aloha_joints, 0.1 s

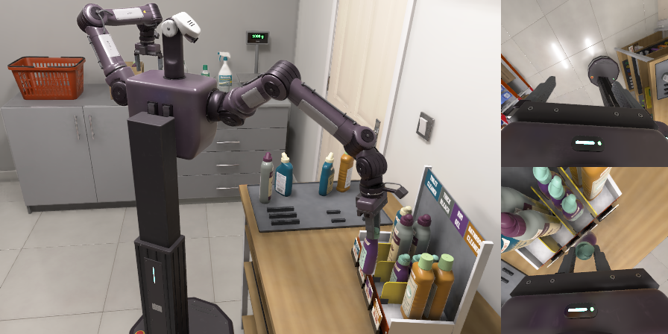R joints 39 140 -112 77 -29 37 -25, -133 -769 255, -6 -20 -98, -96 28 0, 33. L joints -6 145 18 100 -84 55 115, 413 356 480, 0 0 -100, 0 -100 0, 110. Torso joints 925. Base. Camera -1192 -774 959, 83 31 -45, 37 -93 3
[-0.101, 2.536, 0.309, 1.741, -1.461, 0.962, 2.011, 1.00, 0.683, 2.442, -1.947, 1.339, -0.508, 0.645, -0.444, 0.30, 0.925, 0.000, 0.000, 0.000]

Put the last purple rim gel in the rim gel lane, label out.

[-0.101, 2.535, 0.307, 1.740, -1.460, 0.961, 2.010, 1.00, 0.691, 2.435, -1.957, 1.312, -0.505, 0.655, -0.445, 0.27, 0.925, 0.000, 0.000, 0.000]
